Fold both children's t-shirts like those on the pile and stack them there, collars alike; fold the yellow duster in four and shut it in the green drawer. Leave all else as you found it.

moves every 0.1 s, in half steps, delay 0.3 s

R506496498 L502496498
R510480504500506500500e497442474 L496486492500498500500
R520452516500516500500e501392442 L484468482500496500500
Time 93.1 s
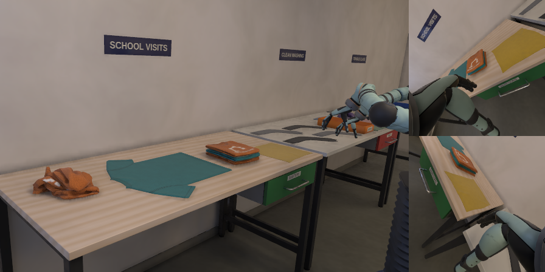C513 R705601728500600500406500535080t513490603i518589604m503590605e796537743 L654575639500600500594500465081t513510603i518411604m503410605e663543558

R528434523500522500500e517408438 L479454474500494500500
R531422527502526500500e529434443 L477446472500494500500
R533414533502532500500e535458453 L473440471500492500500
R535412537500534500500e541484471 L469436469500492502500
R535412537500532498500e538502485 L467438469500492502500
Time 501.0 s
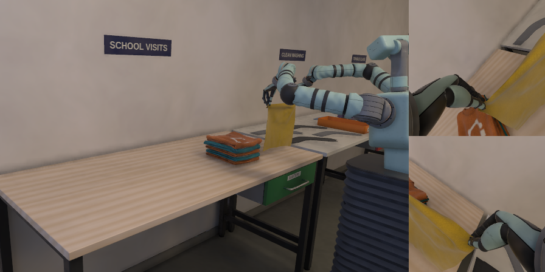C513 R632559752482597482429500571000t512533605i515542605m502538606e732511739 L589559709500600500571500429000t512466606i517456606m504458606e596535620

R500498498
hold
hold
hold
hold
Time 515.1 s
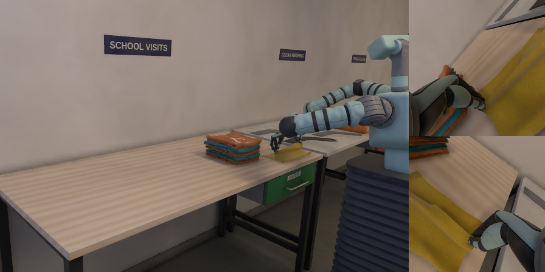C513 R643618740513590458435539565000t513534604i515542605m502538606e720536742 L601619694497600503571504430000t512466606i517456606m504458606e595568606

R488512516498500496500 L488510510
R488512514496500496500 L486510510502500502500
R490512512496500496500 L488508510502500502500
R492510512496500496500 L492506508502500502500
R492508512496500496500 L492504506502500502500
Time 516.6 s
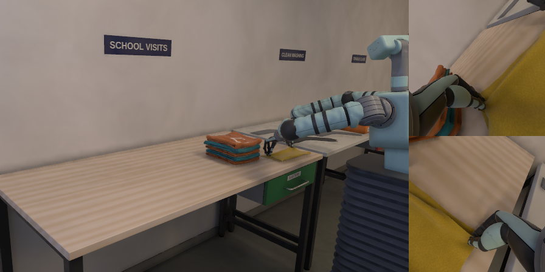C513 R635626748522584450439552560000t513534604i515542605m502538606e706551735 L594626701495600506571508430000t512466606i517456606m504458606e597572609

R504494502500500498500 L496488500506500508500
L494490502508500508500
L492496506510500510500
R504496502 L490498506510500510500
L492498504508500508500
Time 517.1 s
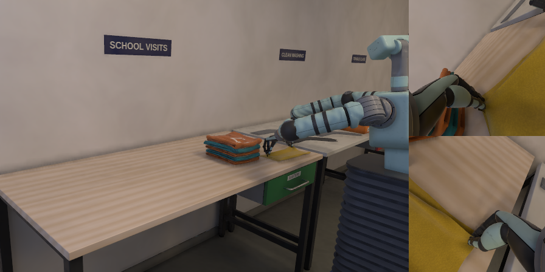C513 R635626748522583450440553560000t513534604i515542605m502538606e706551734 L593624702488599512570517430000t512466606i517456606m504458606e597573608

R504496502 L496500500506500506500
L500504494e500500500
R504498500 L504506492
R504498500500500498500 L504506492
R504498502 L504506492
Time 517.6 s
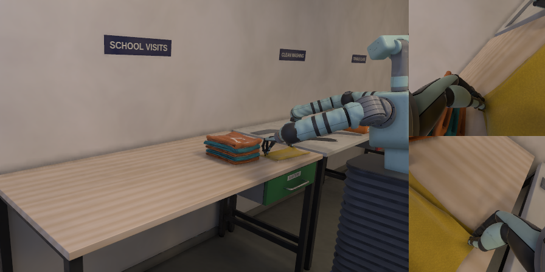C513 R635626749522583450440553560000t513534604i515542605m502538606e706551734 L591625704482597518569525432000t512466606i517456606m504458606e598575608

L504506492
R504496502500500500500t501509496i502494498m501500498 L502502494498500500500t502485495i500507497m500501498
R504494502t500496499i502505500m501511500 Lt501501499i501493501m500491500
R504494504t499487500i502516500m500516500 L500496498498500498500t500513499i500487500m500487500
R502492504t499486500i502518500m501518500 L500494498t500514498i500483500m500485500
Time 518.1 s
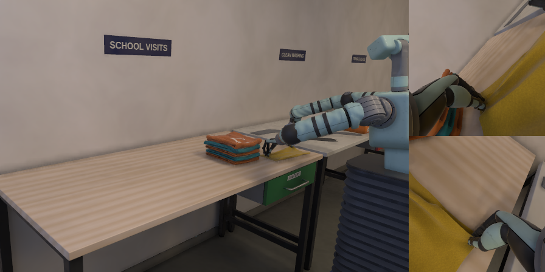C513 R635626749523583449440553560000t513534604i515542605m502538606e705552734 L592627702482597518569525432000t512466606i517456606m504458606e598576607

R500492500i501514500m501513500 L502494498498500498500t500514498i500486498
R500492500t500495500i501505500m501507500 Lt500507499i500494499
R502492500502500502500m500502500 L502494498498500498500t500502500
R502494500i500499500
R500494502 L502496500498500498500
